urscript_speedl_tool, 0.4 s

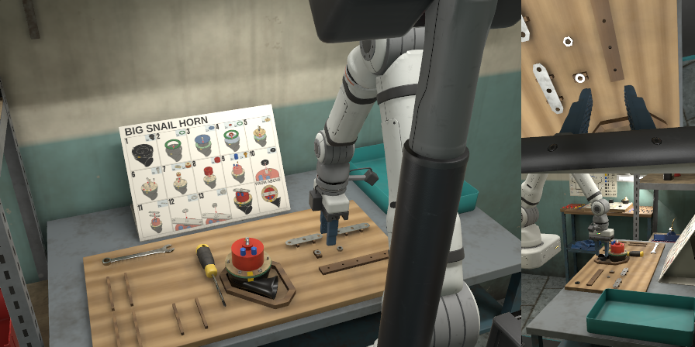R 144 729 997, -1 100 0, 20 0 -98, 36. Base. Camera 1704, -1 50 87, 100 1 0

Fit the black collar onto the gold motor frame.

speedl(in_tool([0.240, 0.052, 0.029, -0.02, 0.00, 1.46]), a=5)
rq_move(171)
set_base([0.000, 0.000, 0.000])
